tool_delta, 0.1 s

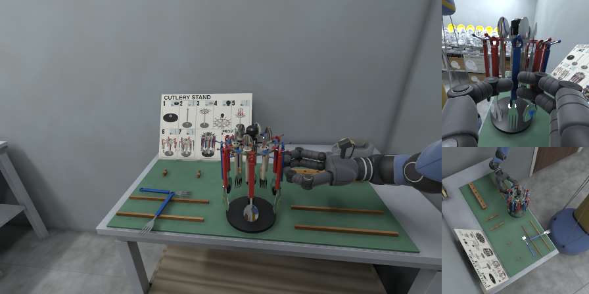R 151 327 516, -99 3 14, 14 0 99, 6, tips 0 -15 159, 15 13 161, -15 13 161. Base. Camera 504, -2 44 90, 100 5 0

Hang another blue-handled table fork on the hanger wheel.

R499501500501500500494t500503498i500497499m500497499 B500500500
